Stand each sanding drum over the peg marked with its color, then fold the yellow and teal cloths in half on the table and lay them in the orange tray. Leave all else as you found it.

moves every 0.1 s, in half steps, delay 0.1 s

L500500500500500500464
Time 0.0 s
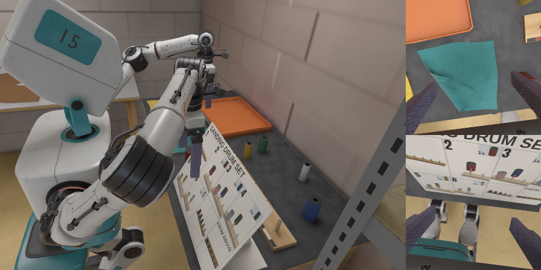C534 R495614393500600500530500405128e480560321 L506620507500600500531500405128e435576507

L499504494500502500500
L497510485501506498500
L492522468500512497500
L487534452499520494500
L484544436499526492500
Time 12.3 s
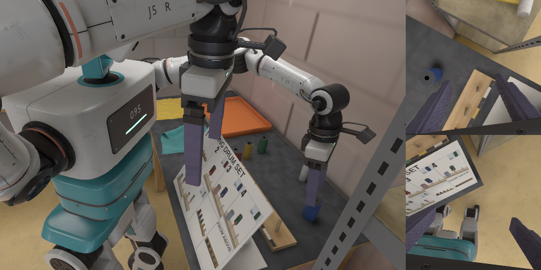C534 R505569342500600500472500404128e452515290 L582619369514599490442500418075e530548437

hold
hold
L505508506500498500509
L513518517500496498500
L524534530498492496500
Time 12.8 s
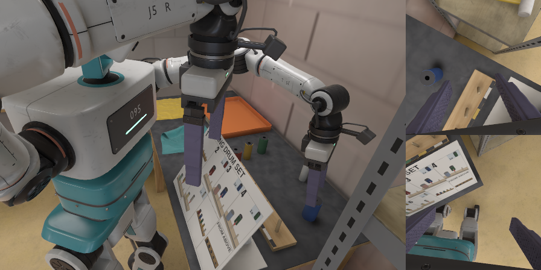C534 R505569341500600500472500404128e452515290 L583621371515598491443501418084e530549438

L533550543496488496500
L540562553496484496500
L545568560496482496500
L549570562496482494500
L547568560496482494500
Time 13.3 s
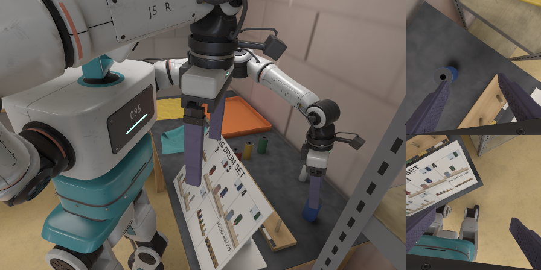C534 R505569341500600500472500404128e452515290 L595638385521597490456500410084e533557448

L542562554498484494500
L536552547498486494500
L525538534498492496500
L516522521498494498500
L507510509
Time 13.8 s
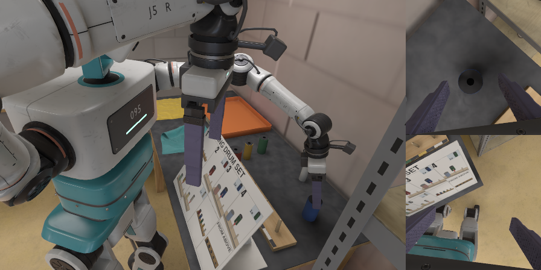C534 R505569341500600500472500404128e452515290 L603651397526596491467500406084e534565453

hold
hold
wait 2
L502508500
L504518498
L504534498
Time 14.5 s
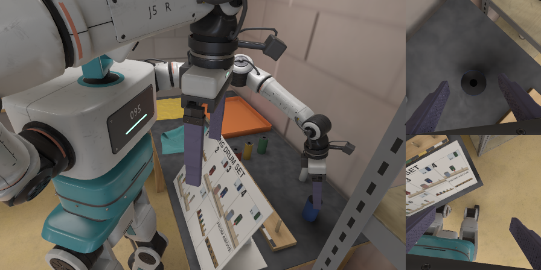C534 R505569341500600500472500404128e452515290 L604653397526596491467500406084e534566452

L506548498e501522484
L508554497
L506552496
L506538498
L504520498500500498460
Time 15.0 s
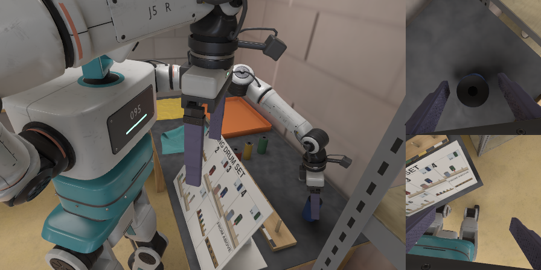C534 R505569341500600500472500404128e452515290 L605666396526596491467500406084e535574447

L502508498500500498460
L500504500500500500460
hold
L500500500500500500470
hold
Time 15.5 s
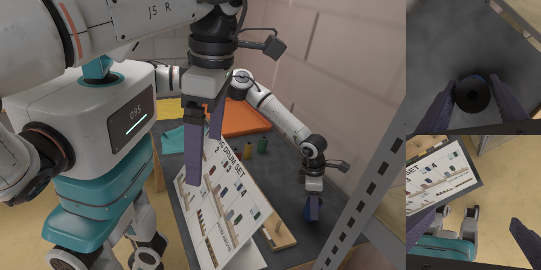C534 R505569341500600500472500404128e452515290 L606668396526596491467500406047e535575447

hold
hold
hold
hold
hold
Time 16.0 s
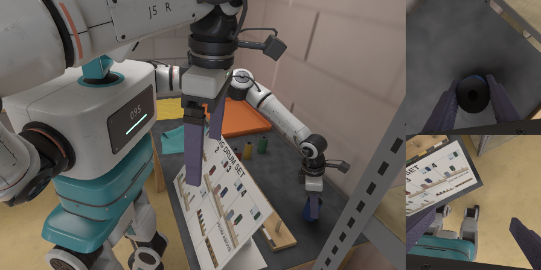C534 R505569341500600500472500404128e452515290 L606668396526596491467500406044e535575447

L500490502500502500500
L496476504
L489454507500506500500
L479438514500510500500
L459434531500512500500
L440442545500514502500
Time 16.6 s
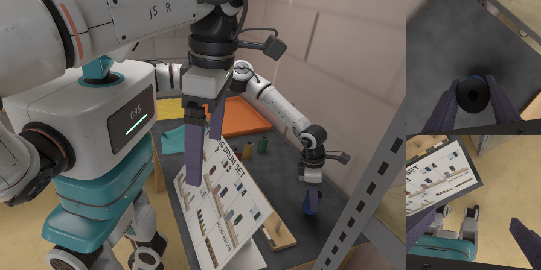C534 R505569341500600500472500404128e452515290 L600655400526596489460501408043e533565458

L430458552500514502500
L423470558500512502500
L419478560500512502500
L419482560500512502500e456496593
L419488562502512502500
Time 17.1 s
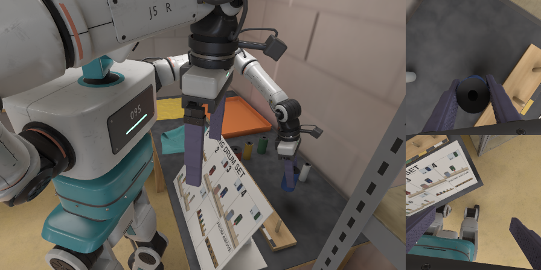C534 R505569341500600500472500404128e452515290 L581647414525596486450500413043e523557484

L421492562502512502500
L419498560500512502500
L419502560500512502500e435532579
L427502556502512502500e436536569
L438504547502510502500e441528555
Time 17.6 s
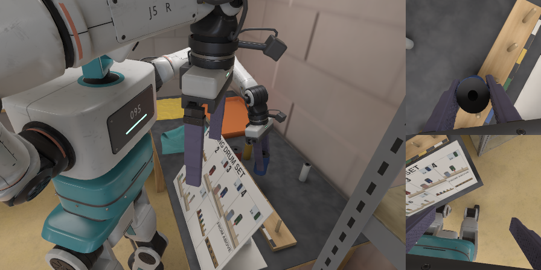C534 R505569341500600500472500404128e452516290 L559645430523596483440500420043e506563507

L457502533502506500500
L474502520502504500500
L489502509
hold
hold
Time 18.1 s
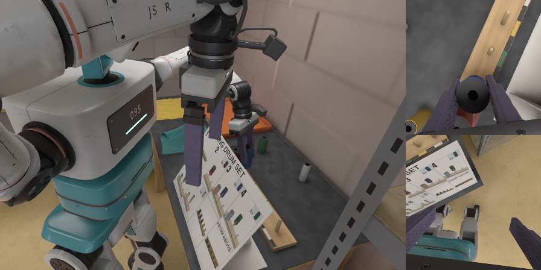C534 R505569341500600500472500404128e452515290 L551646437522596483437500423043e500566512

hold
L498510500500500502500
L498520500
L500530500
L500538500
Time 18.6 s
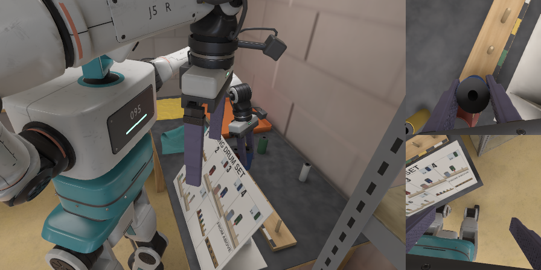C534 R505569341500600500472500404128e452515290 L551650437521596483437500423044e501567512

L500548500
L500556500
L498546500
L498532500500500500522
L500516500
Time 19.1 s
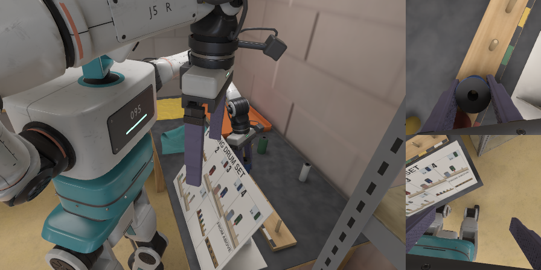C534 R505569341500600500472500404128e452515290 L551663437521596483437500423046e504569509

hold
hold
hold
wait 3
L498490502
L496476504
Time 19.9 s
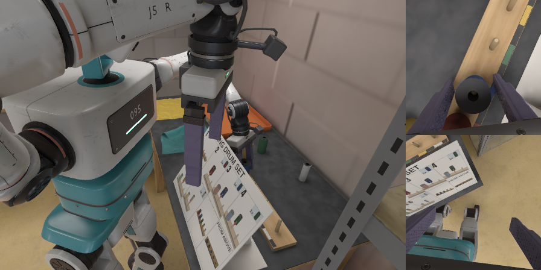C534 R505569341500600500472500404128e452515290 L551663437521596483437500423067e503569510

L494456504
L493440509502498502503
L498434528502492504500
L504440545502484506500
L513460559503476508500
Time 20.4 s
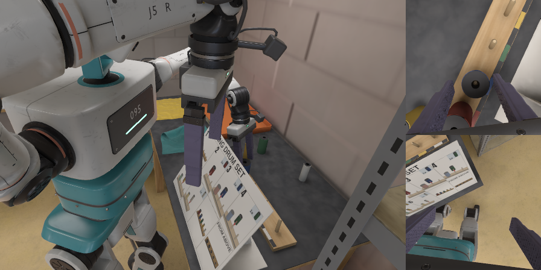C534 R505569341500600500472500404128e452515290 L550648441520597484440499420067e496569515

L520482570505470510500
L522496574505468510500
L522504572505468510500
L520514572505470512500
L520522570505470510500
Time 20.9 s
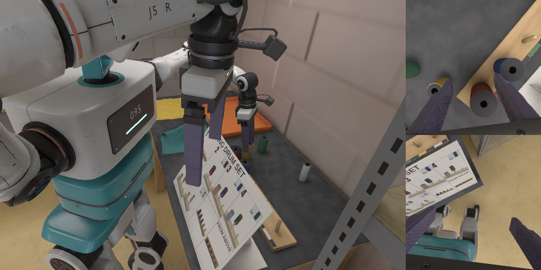C534 R505569341500600500472500404128e452515290 L555645461513599493466498406070e492570517

L521526566507470511500
L517524560505472508500
L513518543504480506500
L508512527504488504500
L505506512
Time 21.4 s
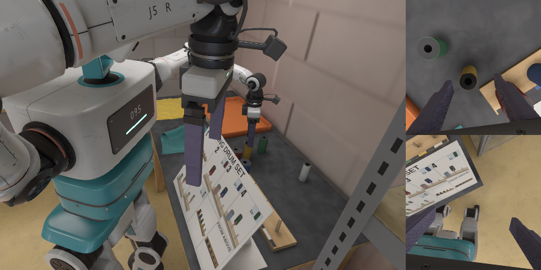C534 R505569341500600500472500404128e452515290 L559651476505600499489499401070e494571516

hold
hold
hold
L500514500
L500532500
L498554498
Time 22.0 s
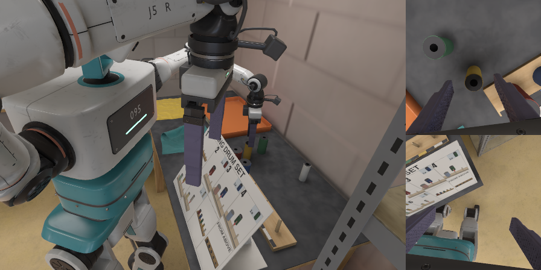C534 R505569341500600500472500404128e452515290 L560654477505600500490500400070e494571516

L498566498
L500556500
L500538500500498500460
L500520500500498500460
L500506500500500498460
